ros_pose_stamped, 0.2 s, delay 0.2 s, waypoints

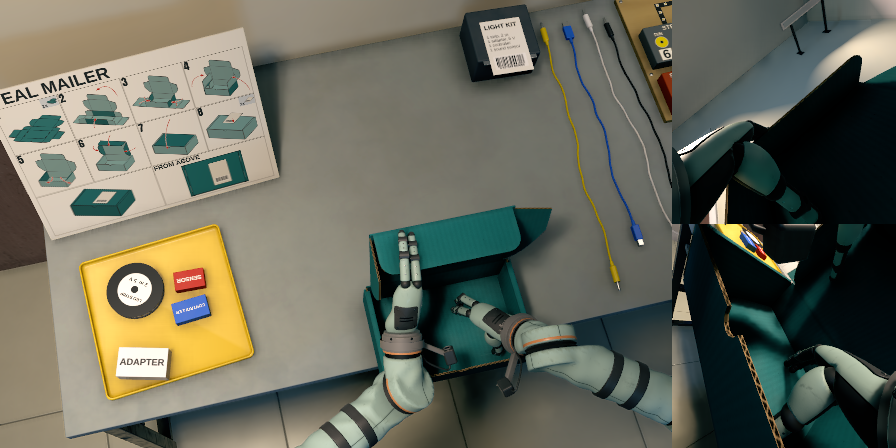R 467 -84 813, 2 1 -100, 89 46 3, 81, tips 14 -7 102, 18 89 104, 4 90 105. L 569 27 986, 95 -19 -24, -23 5 -97, 81, tips 13 11 103, 17 -85 105, 3 -89 105. Base. Camera 219 216 2143, 34 -8 -94, -23 -97 0
right_pose: {position: {x: 0.4668, y: -0.0839, z: 0.8131}, orientation: {x: 0.520, y: 0.854, z: 0.011, w: 0.006}}
right_gripper: {position: 0.0806}
right_thumb: {thumb_x: 0.0139, thumb_y: -0.0067, thumb_z: 0.1024}
right_index: {index_x: 0.0178, index_y: 0.0888, index_z: 0.1040}
right_middle: {middle_x: 0.0036, middle_y: 0.0898, middle_z: 0.1051}
left_pose: {position: {x: 0.5691, y: 0.0268, z: 0.9864}, orientation: {x: -0.499, y: 0.607, z: -0.477, w: 0.393}}
left_gripper: {position: 0.0806}
left_thumb: {thumb_x: 0.0126, thumb_y: 0.0108, thumb_z: 0.1031}
left_index: {index_x: 0.0174, index_y: -0.0853, index_z: 0.1049}
left_middle: {middle_x: 0.0030, middle_y: -0.0892, middle_z: 0.1054}
base: {forward: 0.0000, left: 0.0000, turn_left: 0.000}

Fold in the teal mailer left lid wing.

right_pose: {position: {x: 0.4656, y: -0.0840, z: 0.8037}, orientation: {x: 0.523, y: 0.852, z: 0.003, w: -0.004}}
right_thumb: {thumb_x: 0.0154, thumb_y: -0.0057, thumb_z: 0.1028}
right_index: {index_x: 0.0178, index_y: 0.0890, index_z: 0.1040}
right_middle: {middle_x: 0.0044, middle_y: 0.0861, middle_z: 0.1069}
left_pose: {position: {x: 0.5810, y: 0.0270, z: 0.9779}, orientation: {x: -0.501, y: 0.608, z: -0.475, w: 0.392}}
left_thumb: {thumb_x: 0.0125, thumb_y: 0.0109, thumb_z: 0.1036}
left_index: {index_x: 0.0173, index_y: -0.0791, index_z: 0.1062}
left_middle: {middle_x: 0.0031, middle_y: -0.0890, middle_z: 0.1055}
base: {forward: 0.0009, left: 0.0000, turn_left: 0.000}
